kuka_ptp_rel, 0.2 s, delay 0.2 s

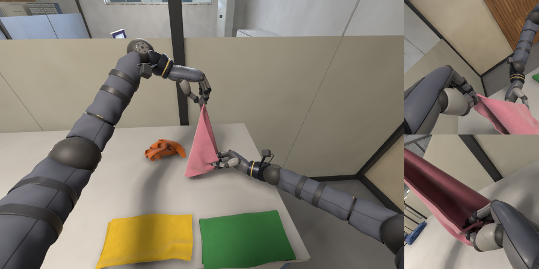R joints 51 43 -74 86 -12 21 155, 575 -45 951, -16 97 -17, 99 16 0, 0, tips 16 45 122, 27 54 126, 5 53 124, -12 49 122, -28 51 109. L joints 80 12 -37 59 93 -86 -43, 630 3 1189, 3 -34 -94, -8 94 -34, 0, tips 18 -45 122, 16 -57 126, 4 -53 123, -12 -51 122, -28 -53 109. Torso joints 713. Base. Head 0 38. Camera 137 0 1437, 79 0 -62, 0 -100 0

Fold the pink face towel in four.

R: PTP_REL {A1 -2.87, A2 0.85, A3 2.54, A4 3.83, A5 0.63, A6 -6.45, A7 -1.33}
L: PTP_REL {A1 0.04, A2 0.24, A3 -0.02, A4 0.39, A5 -0.46, A6 0.49, A7 0.90}
